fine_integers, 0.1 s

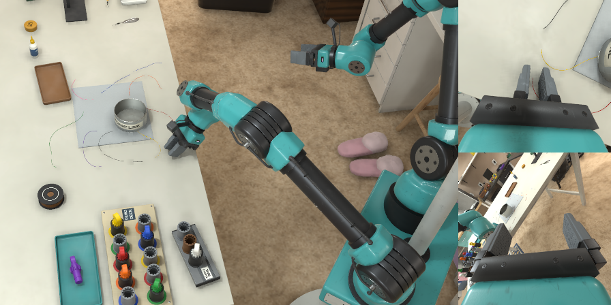R 533 -352 198, 95 13 -29, -1 -90 -44, 94. L 735 65 23, 35 54 -77, 84 -54 0, 19. Camera 96 1201 1675, 23 -58 -78, -87 -48 9
53288,-35185,19846,-22362,3788,-16053,9400,73478,6534,2298,-23499,-12851,-8549,1886

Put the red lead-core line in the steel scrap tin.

53287,-35188,19847,-22361,3787,-16053,9400,73469,6533,2006,-23507,-12851,-8549,1886
